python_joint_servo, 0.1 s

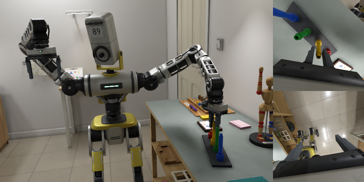R joints 8 139 27 102 -33 105 -151, 282 -289 398, 0 0 -100, 0 -100 0, 110. L joints -11 121 -9 101 -62 66 115, 364 471 108, 0 0 -100, -94 -33 0, 26. Torso joints 333. Base. Camera 1336 -9 559, -96 11 -24, 13 99 -5
right.servo_j([0.136, 2.422, 0.469, 1.776, -0.571, 1.829, -2.636])
right.gripper.move(0.110)
left.servo_j([-0.194, 2.104, -0.157, 1.772, -1.087, 1.144, 2.008])
left.gripper.move(0.026)
torso.move(0.333)
base.move(0.000, 0.000, 0.000)

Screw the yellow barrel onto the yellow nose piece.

left.servo_j([-0.193, 2.102, -0.156, 1.772, -1.089, 1.145, 2.002])
left.gripper.move(0.009)
